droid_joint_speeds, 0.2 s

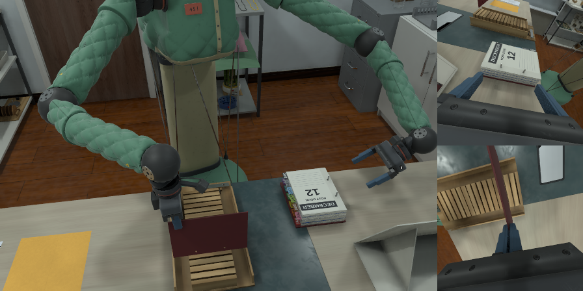R joints 61 44 -56 80 70 -95 -47, 912 -374 240, 2 8 -100, 97 -24 0, 2. L joints 58 44 -71 67 129 -79 82, 856 282 127, -23 -81 -54, -96 27 0, 110. Torso joints 779. Base. Camera 1575 -504 1012, -74 28 -62, 38 92 -3

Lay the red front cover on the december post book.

[0.18, 0.02, 0.10, 0.09, 0.11, -0.27, 0.07, 1.00, 0.00, 0.00, 0.00, 0.00, 0.00, 0.00, 0.00, 0.00, 0.000, 0.000, 0.000, 0.00]
